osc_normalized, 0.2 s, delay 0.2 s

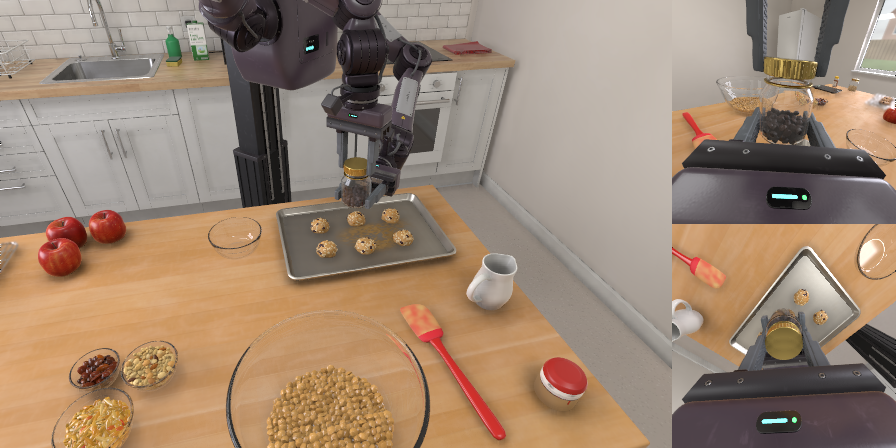R 445 -329 236, 0 0 -100, -100 -4 0, 51. L 446 -336 163, 6 -100 0, -100 -6 0, 59. Camera 770 -935 597, -42 69 -59, 85 53 0

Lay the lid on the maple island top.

[-0.004, 0.000, 0.060, 0.003, -0.001, 0.143, 0.25, 0.000, 0.000, 0.000, 0.000, 0.000, 0.000, 0.09]
